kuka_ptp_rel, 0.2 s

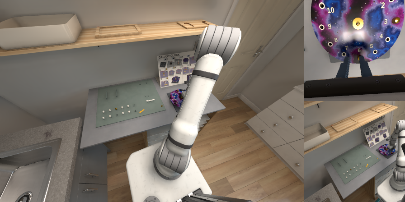R joints 46 29 119 0 32 -40, 379 -328 67, 0 -1 -100, -9 -100 1, 24. Torso joints 578. Base. Head -21 50. Camera -5 122 705, 60 -23 -76, -36 -93 0

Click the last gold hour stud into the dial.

PTP_REL {A1 -4.75, A2 -2.13, A3 2.90, A4 -0.01, A5 -0.77, A6 4.76}
